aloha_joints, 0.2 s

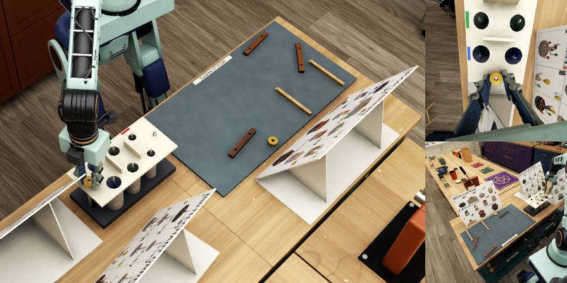R joints 42 45 4 69 -3 66 -155, 501 -389 142, 0 0 -100, 89 45 0, 27. Torso joints 406. Base. Camera 1296 -801 1539, -41 42 -81, 62 78 9
[0.737, 0.779, 0.077, 1.212, -0.054, 1.152, -2.700, 0.19, 0.406, 0.000, 0.000, 0.000]

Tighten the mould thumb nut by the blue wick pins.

[0.710, 0.777, 0.033, 1.213, -0.025, 1.151, -2.511, 0.15, 0.406, 0.000, 0.000, 0.000]
